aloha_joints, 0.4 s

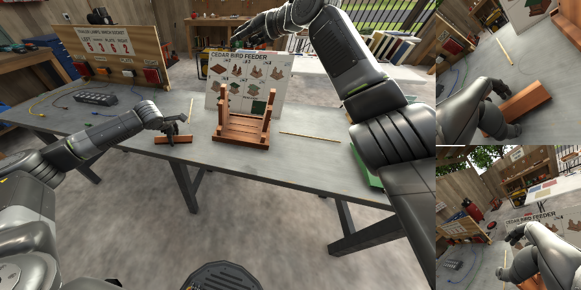R joints 100 -1 -46 42 73 -53 60, 697 124 381, 1 90 -43, 100 -2 0, 54, tips 15 12 125, 24 81 125, 6 81 125, -10 40 66, -22 39 59. L joints 68 62 -63 101 48 -73 56, 554 367 18, 0 0 -100, -95 -30 0, 62, tips 15 -9 124, 24 -85 125, 6 -85 126, -10 -40 66, -22 -39 59. Torso joints 230. Base. Head 16 40. Camera 125 25 480, 67 21 -71, 27 -96 -3
[1.182, 1.090, -1.094, 1.767, 0.832, -1.267, 0.980, 0.64, 0.015, -0.009, 0.124, 0.024, -0.085, 0.125, 0.006, -0.085, 0.126, -0.010, -0.040, 0.066, -0.022, -0.039, 0.059, 1.746, -0.025, -0.805, 0.742, 1.271, -0.924, 1.048, 0.56, 0.015, 0.012, 0.125, 0.024, 0.081, 0.125, 0.006, 0.081, 0.125, -0.010, 0.040, 0.066, -0.022, 0.039, 0.059, 0.230, 0.000, 0.000, 0.000, 0.273, 0.695]

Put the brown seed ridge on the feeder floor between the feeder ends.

[1.178, 1.092, -1.095, 1.770, 0.829, -1.264, 0.983, 0.45, 0.015, -0.020, 0.124, 0.024, -0.074, 0.125, 0.006, -0.074, 0.126, -0.010, -0.040, 0.065, -0.021, -0.039, 0.059, 1.746, -0.024, -0.804, 0.741, 1.271, -0.924, 1.047, 0.56, 0.015, 0.012, 0.125, 0.024, 0.081, 0.125, 0.006, 0.081, 0.125, -0.010, 0.041, 0.066, -0.021, 0.040, 0.058, 0.230, 0.000, 0.000, 0.000, 0.273, 0.695]
